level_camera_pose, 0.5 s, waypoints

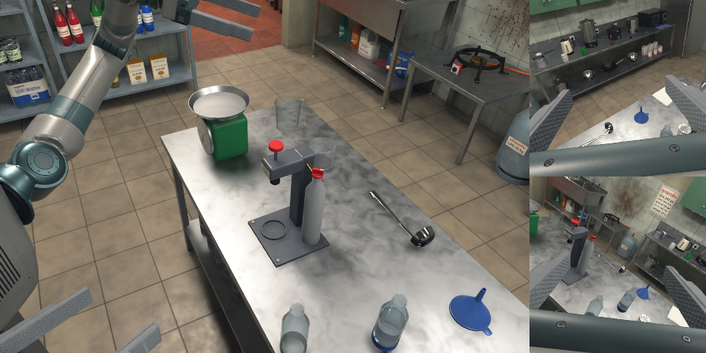R -187 469 268, 57 21 79, 82 -26 -52, 128. L -28 316 838, 96 28 -10, -9 -3 -100, 128. Camera 1112, 0 66 75, 100 0 0
R453617317557521579582474448128 L493579459596528490491497400128

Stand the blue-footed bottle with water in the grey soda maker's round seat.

R453617317557521579581474448128 L501594448583535456453500412128
